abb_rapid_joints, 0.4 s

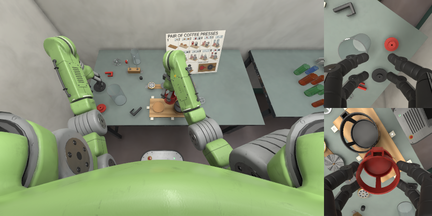R joints -21 -14 71 54 122 145 -3, 470 -50 210, -1 0 -100, -83 56 0, 61, tips 19 -38 146, 18 39 146, -18 39 146, -18 -39 146. L joints 24 -9 79 45 117 151 34, 482 377 260, 0 0 -100, -50 87 0, 31, tips 19 24 147, 18 -23 147, -18 -24 147, -18 24 146. Torso joints 826. Base. Head 0 66. Camera 93 1 849, 40 0 -91, 0 -100 0
T_ROB_R: MoveAbsJ [-20.8,-14.5,71.1,54.2,122.3,144.8,-3.1], vmax, fine, tool0;
T_ROB_R: g_MoveTo 60.7;
T_ROB_R: Set_thumb [18.8,-38.1,146.3];
T_ROB_R: Set_index [18.4,38.6,146.2];
T_ROB_R: Set_middle [-18.4,39.3,146.3];
T_ROB_R: Set_ring [-18.4,-38.9,146.3];
T_ROB_L: MoveAbsJ [23.9,-9.1,78.6,44.6,117.4,150.7,33.6], vmax, fine, tool0;
T_ROB_L: g_MoveTo 31.0;
T_ROB_L: Set_thumb [18.5,23.7,146.9];
T_ROB_L: Set_index [18.4,-23.4,146.7];
T_ROB_L: Set_middle [-18.4,-24.2,146.8];
T_ROB_L: Set_ring [-18.4,23.5,146.2];
Set_torso [826.1];
Set_base [0.0,0.0,0.0];
Set_head [0.0,66.0];

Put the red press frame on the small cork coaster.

T_ROB_R: MoveAbsJ [-26.9,-8.7,61.5,49.4,134.5,127.9,-7.9], vmax, fine, tool0;
T_ROB_R: g_MoveTo 45.7;
T_ROB_R: Set_thumb [18.6,-27.6,144.8];
T_ROB_R: Set_index [18.4,23.7,144.3];
T_ROB_R: Set_middle [-18.4,22.7,143.7];
T_ROB_R: Set_ring [-18.4,-23.1,144.2];
T_ROB_L: MoveAbsJ [23.9,-9.1,77.6,45.2,117.9,150.1,34.1], vmax, fine, tool0;
T_ROB_L: g_MoveTo 31.6;
T_ROB_L: Set_index [18.4,-23.7,146.8];
T_ROB_L: Set_middle [-18.4,-24.4,146.1];
T_ROB_L: Set_ring [-18.4,23.9,146.3];
Set_torso [830.0];
Set_base [-0.1,0.1,0.0];
Set_head [0.0,65.9];
